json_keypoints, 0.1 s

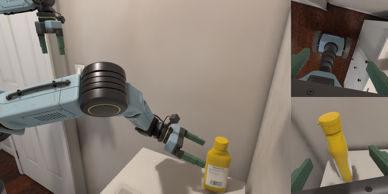R 400 -696 988, 20 -91 -35, -98 -22 0, 109. L 355 -39 1300, 0 0 -100, 0 -100 0, 110. Camera -130 -777 1372, 82 46 -34, 49 -87 0
{"right": {"points": [375.5, -586.1, 1030.3, 463.0, -681.6, 987.9, 337.0, -709.8, 988.0]}, "left": {"points": [354.8, -38.4, 1419.5, 355.1, -103.5, 1299.6, 354.8, 26.5, 1299.4]}}

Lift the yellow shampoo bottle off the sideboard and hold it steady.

{"right": {"points": [381.6, -619.6, 1010.3, 458.7, -716.5, 968.0, 357.4, -741.0, 968.0]}, "left": {"points": [355.0, -38.7, 1419.5, 355.2, -103.8, 1299.5, 354.9, 26.2, 1299.4]}}
